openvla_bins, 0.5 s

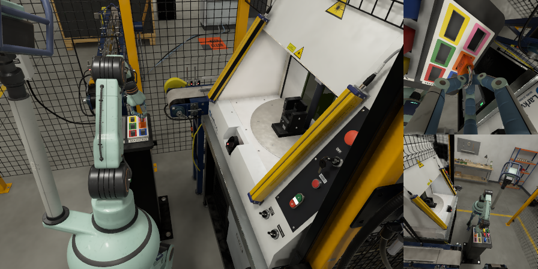R -312 -100 1427, 20 75 64, 96 -28 4, 0, tips 0 -9 146, 6 3 143, -6 2 143. Base. Camera 929, 2 -77 -64

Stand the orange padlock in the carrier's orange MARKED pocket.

126 129 127 134 133 123 0 128 123 129 135 132 132 121 132 131 128 128 128
